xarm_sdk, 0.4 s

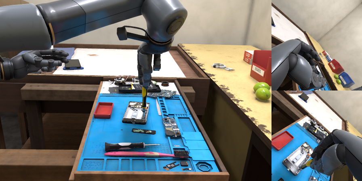R 745 -161 131, 3 8 -100, 30 95 8, 4, tips 17 35 124, 24 57 125, 6 54 125, -14 43 56. L 549 23 160, 89 -45 -2, -45 -89 -5, 43, tips 17 -17 124, 26 -76 125, 6 -76 125, -13 -40 67. Camera 451 -746 353, 39 85 -36, 91 -40 3
right.set_servo_cartesian([745.1, -161.0, 130.5, 175.4, 0.1, 162.2])
right.set_gripper_position(35)
right.move_thumb(16.7, 34.8, 123.5)
right.move_index(24.4, 56.7, 124.9)
right.move_middle(5.6, 53.8, 124.6)
right.move_ring(-13.6, 43.4, 56.0)
left.set_servo_cartesian([549.0, 22.7, 159.5, -117.3, -87.0, -89.7])
left.set_gripper_position(380)
left.move_thumb(16.7, -16.9, 123.5)
left.move_index(26.2, -76.4, 125.0)
left.move_middle(5.6, -76.2, 124.8)
left.move_ring(-13.1, -40.3, 66.7)

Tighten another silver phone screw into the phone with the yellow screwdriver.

right.set_servo_cartesian([746.6, -167.1, 127.3, 175.5, 0.2, 162.1])
right.set_gripper_position(0)
right.move_thumb(17.5, 42.1, 121.5)
right.move_index(24.4, 51.6, 123.4)
right.move_middle(5.6, 49.8, 122.7)
right.move_ring(-13.5, 43.5, 55.9)
left.set_servo_cartesian([549.1, 22.9, 159.5, -117.3, -87.0, -89.7])
left.move_thumb(16.8, -17.0, 123.6)
left.move_index(26.1, -76.5, 124.9)
left.move_middle(5.6, -76.4, 124.8)
left.move_ring(-13.2, -40.4, 66.3)
